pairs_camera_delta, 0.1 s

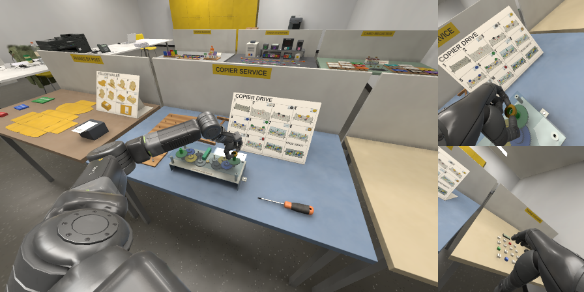R 576 289 218, 26 47 84, 50 -81 30, 96, tips 15 -12 123, 21 106 124, 4 106 125, -13 107 122, -28 104 102. L 67 41 704, 13 82 56, -63 51 -59, 12, tips 17 -28 107, 17 -65 108, 7 -45 63, -10 -43 56, -22 -42 51. Base. Head 37 38. Camera 597, -2 -77 -64

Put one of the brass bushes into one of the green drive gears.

R: position x=+0 y=+0 z=+0 thumb thumb_x=+0 thumb_y=+0 thumb_z=+0 ring ring_x=+0 ring_y=+0 ring_z=+0 | L: position x=+1 y=+1 z=+1 rotation rx=+0.0 ry=+0.0 rz=+0.0 grip=-12 thumb thumb_x=+0 thumb_y=-6 thumb_z=-2 index index_x=+1 index_y=+8 index_z=-4 middle middle_x=+0 middle_y=+0 middle_z=+0 ring ring_x=+0 ring_y=+1 ring_z=+0 little little_x=+0 little_y=+0 little_z=+0 | base forward=+0 left=+0 turn_left=+0.0
